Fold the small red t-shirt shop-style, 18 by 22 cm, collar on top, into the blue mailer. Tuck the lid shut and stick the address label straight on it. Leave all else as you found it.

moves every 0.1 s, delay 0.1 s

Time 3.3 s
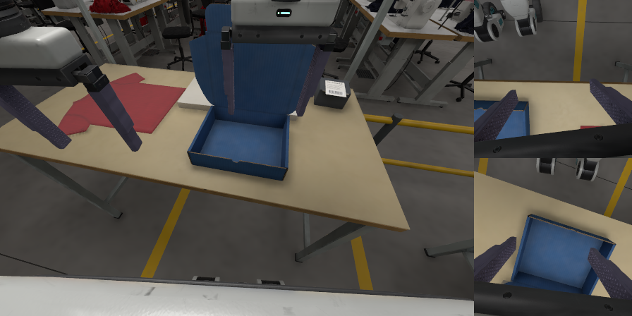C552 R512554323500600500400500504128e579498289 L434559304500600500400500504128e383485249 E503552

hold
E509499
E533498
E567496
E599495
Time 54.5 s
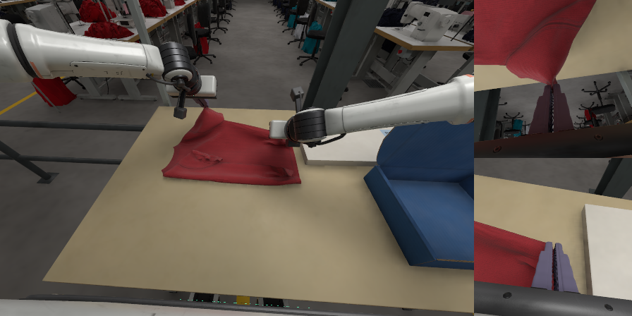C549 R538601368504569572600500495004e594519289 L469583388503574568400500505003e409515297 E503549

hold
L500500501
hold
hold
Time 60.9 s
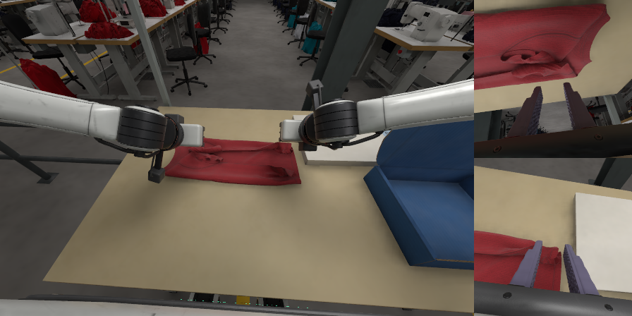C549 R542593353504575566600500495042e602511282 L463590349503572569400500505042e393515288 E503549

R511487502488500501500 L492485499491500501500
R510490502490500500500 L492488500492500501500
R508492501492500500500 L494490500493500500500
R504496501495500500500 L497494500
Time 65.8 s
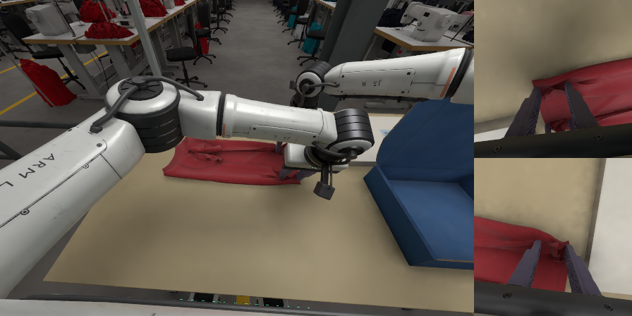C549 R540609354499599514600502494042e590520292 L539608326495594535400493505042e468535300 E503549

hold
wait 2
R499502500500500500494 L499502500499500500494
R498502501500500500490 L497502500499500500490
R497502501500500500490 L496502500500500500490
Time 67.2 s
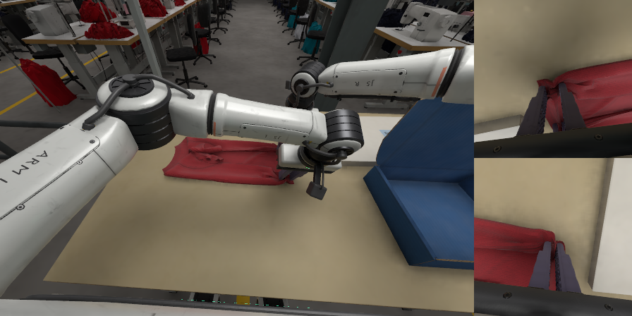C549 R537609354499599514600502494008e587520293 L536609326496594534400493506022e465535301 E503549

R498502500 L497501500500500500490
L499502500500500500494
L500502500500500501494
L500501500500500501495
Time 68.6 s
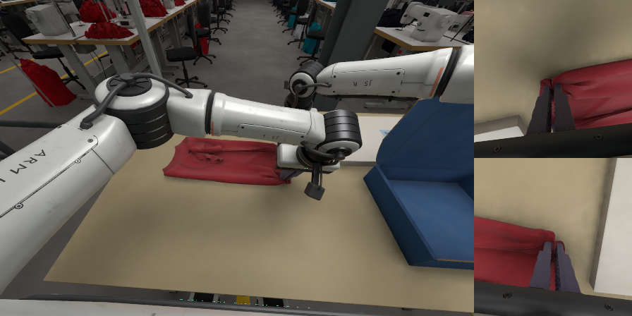C549 R537609354499599515600501495008e587520293 L535609326495593535400493506006e464535302 E503549

R497483500 L497483500499499499500
R496483500 L497484500
R495484500 L495484501500500499500
R494484501500500501500 L493483501500500498500
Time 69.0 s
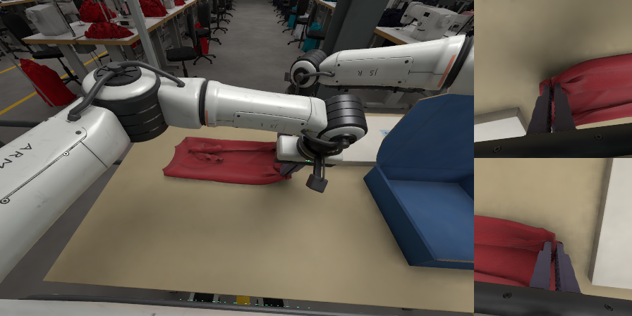C549 R535603354499599514600502495008e587517292 L534602326496594534400494505006e462532302 E503549

R491483501501501501500 L491483501500500498500
R490483501 L490483501500500498500
R488483501501500500500 L488483501500500497500
R486482502502500501500 L486483502500500496500e478496504
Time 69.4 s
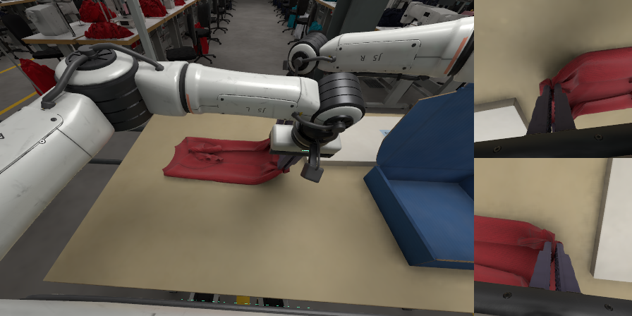C549 R532595354499599515600502494008e585514292 L530595326499594535400497505006e456528303 E503549

R483483502 L484484501500500496500
R482484502501500501500e487491501 L482484501500500496500
R480484502502500501500 L479484502500500496500
R478485502502500501500 L478485502500499495500
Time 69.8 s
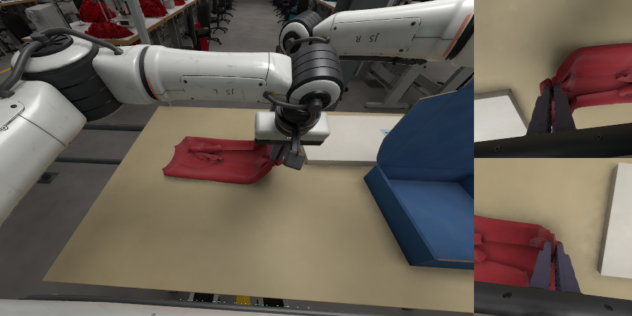C549 R525587355497598517600504494008e580510292 L523587327505594535400503505006e445525305 E503549

R477487503502500501500 L477487503501499494500
R476488503503500501500 L475488503501500494500
R474489503503500502500 L474490502500500494500
R473490503502500502500 L473491502500500494500
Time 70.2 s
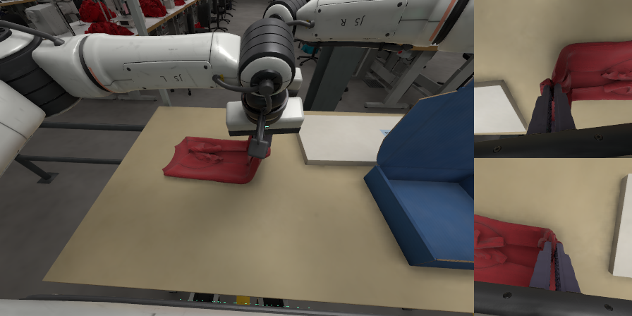C549 R515581356496598521600505494008e574507293 L513581328513592536401512505006e429524305 E503549

R473492503502500501500 L472493503500500494500
R472494503503500501500 L471495503500500493500
R472496503503500502500 L472496503500500493500
R472498503503500502500 L472498503500499494500
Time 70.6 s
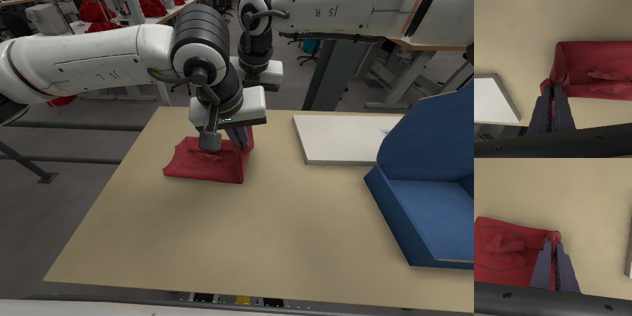C549 R503578357494597524600507494008e565507294 L501577329522590537403522505006e411526301 E503549

R472500503503500502500 L472500502500499494500
R472502503503500501500 L472502502500500493500
R473504503503500501500 L473505502500500493500
R475505503503500502500 L475506503500500494500
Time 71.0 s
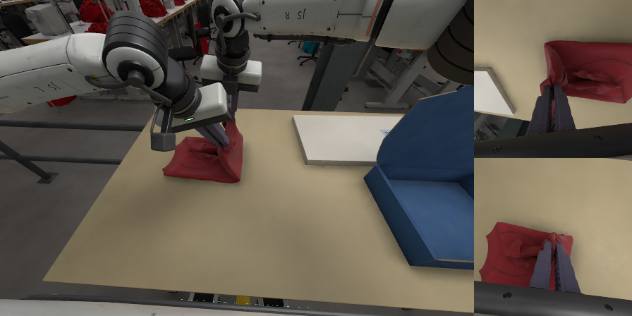C549 R490577359492596528599510494008e555508295 L488577330531588537405532504006e394531292 E503549

R477506503 L477507503500500495500
R478508502502500501500 L478509502500500495500
R479511502502500501500 L479510502500500495500
R482511502502500501500 L481511502500500495500
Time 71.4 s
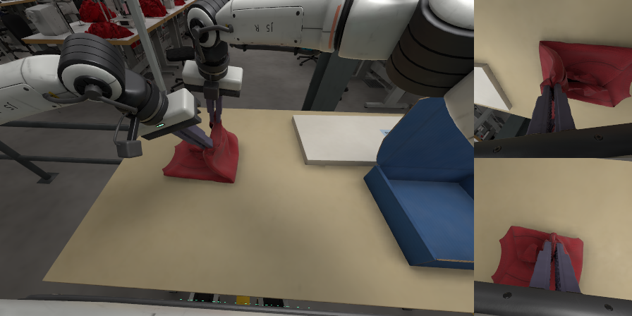C549 R480580360491595531599511495007e547511295 L478580331538584537408540505006e381536282 E503549

R484512502502500501500 L483513502500499496500
R485513502502500501500 L485514501500499496500
R487514502502500501500 L487514501500500497500
R489515501 L489514501501500497500
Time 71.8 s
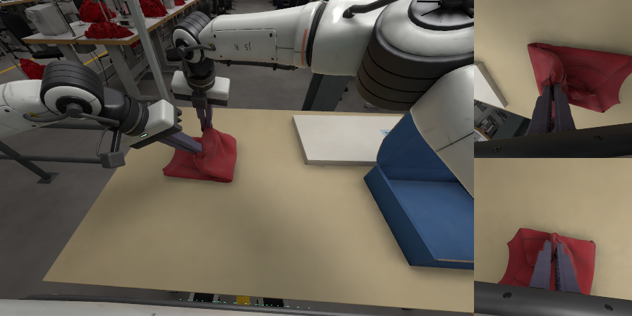C549 R472586360490594533599513495007e540515295 L470586332544582538411546504006e374540272 E503549

R491515501501500501500 L491515501
R493514501 L493515500500500498500
R495514501 L495514501
R496514501 L495515501500500499500
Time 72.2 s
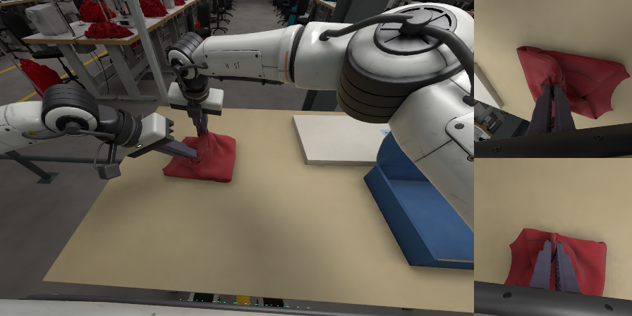C549 R468592361489593534599514495007e537519295 L466592332547580538413549505006e370542267 E503549

R498514500 L497514500
R498513500 L499513499
R499508500 L499508500
hold
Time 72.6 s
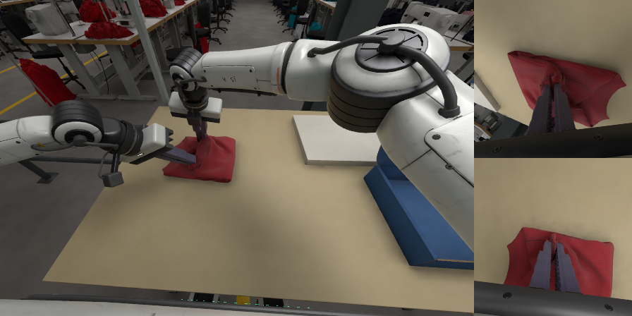C549 R467598361489593535599514495007e535522295 L464598332547579538413550505006e370544265 E503549

hold
hold
hold
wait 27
R498501501 L499502500500500502500
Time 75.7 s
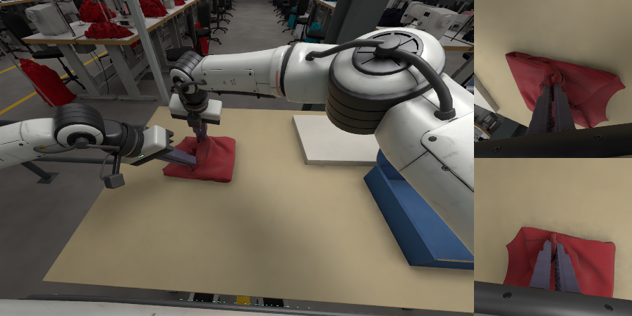C549 R467599361489593535599514495007e535523296 L464599332547579538413550505006e370545265 E503549

R497502501500500501500 L498504500501500506500
R496504501 L497505500502500509500
R496504501501500502500 L496506500503499510500
R495504500 L495507501503499511500
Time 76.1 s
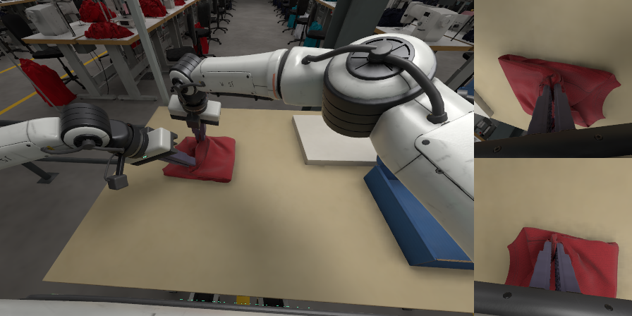C549 R465600361488593535599515495007e534524295 L463601332539583540409541505006e371545267 E503549

R496504501500500502500 L495506501502499511500
R496504501 L496505501502499509500
R496503501500500501505e499506501 L497505500502500508510e506497511
R497501500e499505501 L498503499501500506507
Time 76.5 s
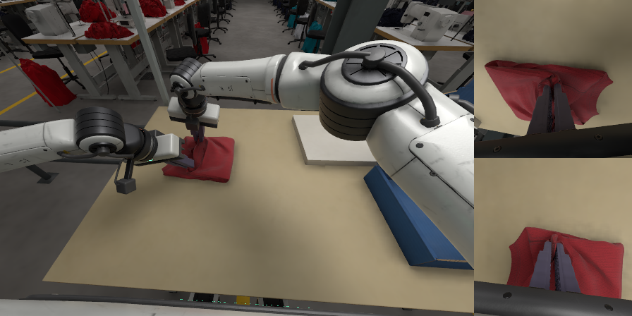C549 R464602361486593535598517495007e534525296 L461603333526586544404527505006e374545272 E503549

R500499500500500500523 L499501500500500504525
R500498500 L500501500500500504500
R500498500500500500515 L500501500500500504528
L500501500500500504500
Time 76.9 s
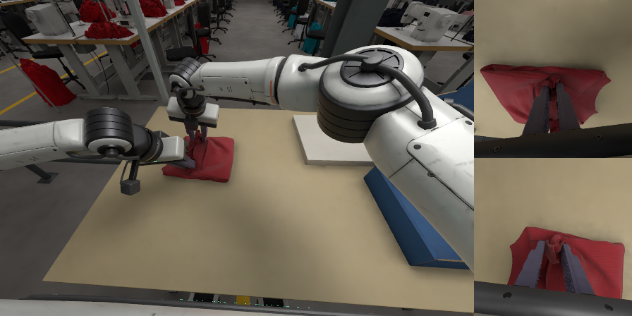C549 R463601361486593535598517495041e534526296 L461604333520587545402520505013e377544276 E503549

R500499500 L500501500500500504500
hold
hold
hold
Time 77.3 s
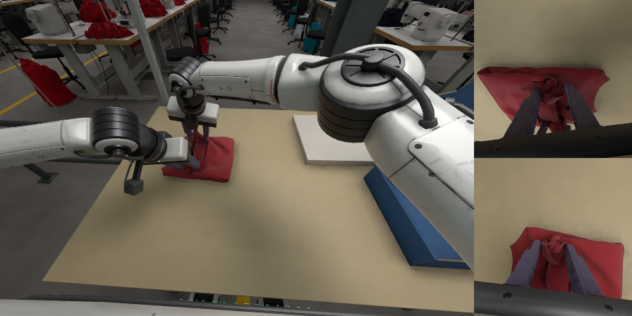C549 R463601361486593535598517495044e534526296 L461604333516588545401516505044e379544278 E503549

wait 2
R497500501500500501500 L498500500500500501500
R495499501500500503500 L495500501500500502500
R493500500501500504500 L493500501500500503500
R492500500501500504500 L492500501500500504500
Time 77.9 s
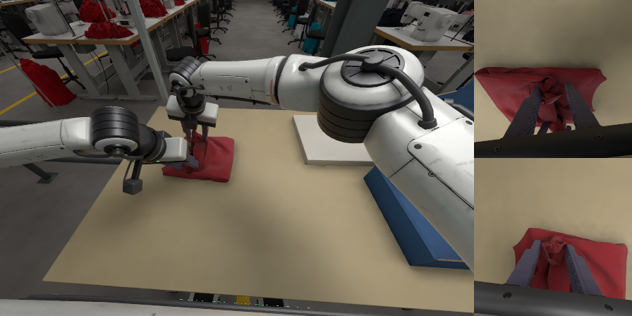C549 R462601362483592535598520495044e534526296 L459604333515588545401514505044e379544278 E503549

R491499501500500504500 L491499501500500504500
R491499501500500504500 L491499501501500504500
R491500500500500505500 L490500501501500504500
R491500500500500505500 L490500501500500504500
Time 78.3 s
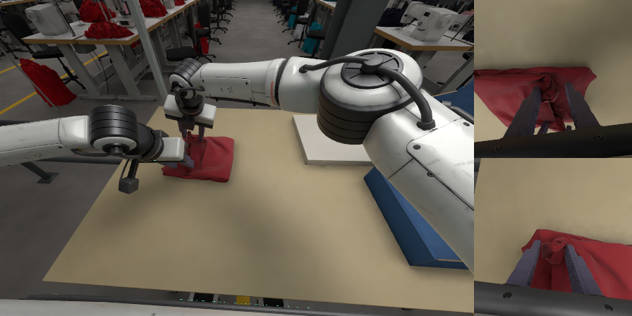C549 R458601362477591535596526495044e534527296 L456604333509589545400508506044e378543278 E503549

R492500501500500504500 L491499501500500504500
R492499501501500504500 L492499501500500504500
R493499501501500504500 L493500501500500503500
R494500501500500503500 L494500501500500503500
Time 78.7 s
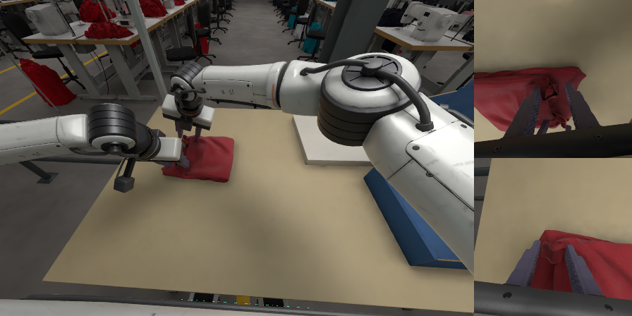C549 R455600362472589536595532495044e535528296 L452604334504589545400502506044e378542278 E503549

hold
hold
hold
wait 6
R498500500500500501500 L498500500
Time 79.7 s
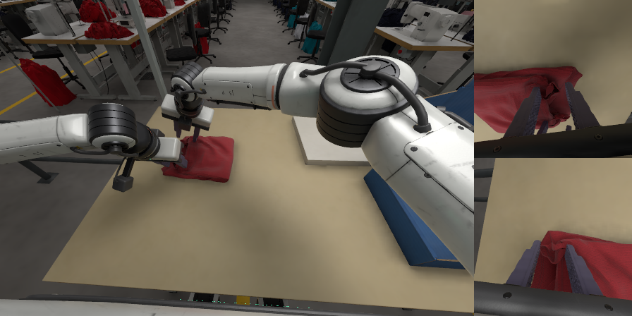C549 R453600362470588536594534495044e535529296 L451604334502589545400500506044e378542278 E503549

R495500500500500503500 L495501500
R493500501500500504500 L493501501500500501500
R493500501500500504500 L492500501500500502500
R492501501501500504500 L491500501500499502500
